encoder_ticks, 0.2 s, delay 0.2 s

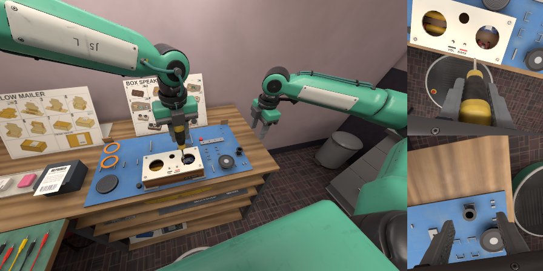R joints 101 73 -94 119 95 -93 141, 476 -377 180, 0 0 -100, -100 8 0, 55. L joints 135 6 -118 104 -46 65 76, 457 -58 264, -1 0 -100, -1 -100 0, 29. Torso joints 581. Base. Camera 132 -28 575, 68 -23 -70, -32 -95 0
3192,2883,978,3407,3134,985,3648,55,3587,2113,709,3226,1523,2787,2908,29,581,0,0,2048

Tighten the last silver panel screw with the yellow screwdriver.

3191,2883,978,3407,3134,985,3648,55,3677,1991,625,3169,1687,2716,3400,0,581,0,0,2048
